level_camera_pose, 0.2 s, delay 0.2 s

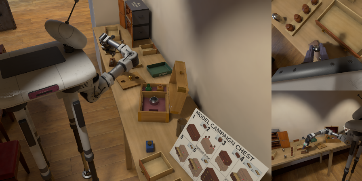R -223 1028 1814, 19 86 48, 93 0 -36, 20. Base. Camera 1115, -2 62 79, 100 3 0
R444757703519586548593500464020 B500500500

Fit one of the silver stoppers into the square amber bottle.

R458746685524586544588500453000
